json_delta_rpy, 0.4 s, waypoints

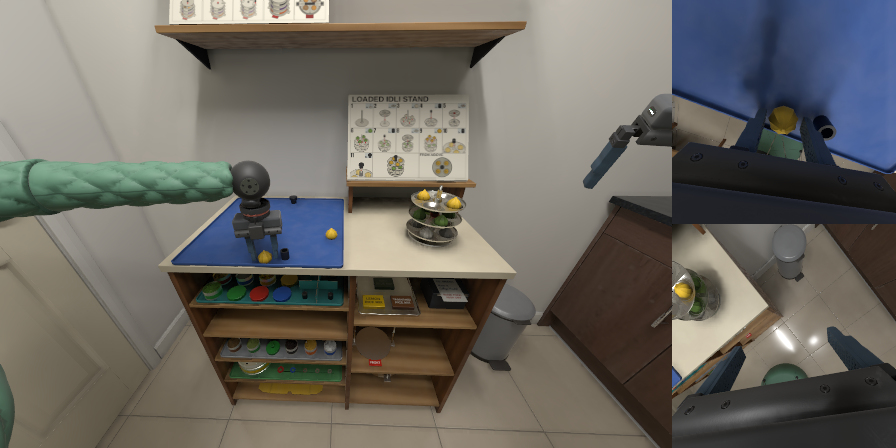R 571 -359 281, 33 -9 -94, -26 -97 0, 110. L 579 325 25, 0 0 -100, 39 -92 0, 46. Base. Camera 146 21 398, 85 20 -49, 23 -97 0

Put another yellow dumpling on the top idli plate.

{"right": {"position": {"x": -0.5, "y": -0.2, "z": 0.2}}, "left": {"position": {"x": 0.0, "y": 0.0, "z": -4.0}, "rotation": {"roll": 0.0, "pitch": -0.1, "yaw": 0.2}}, "base": {"forward": -0.3, "left": 0.1, "turn_left": 0.0}}
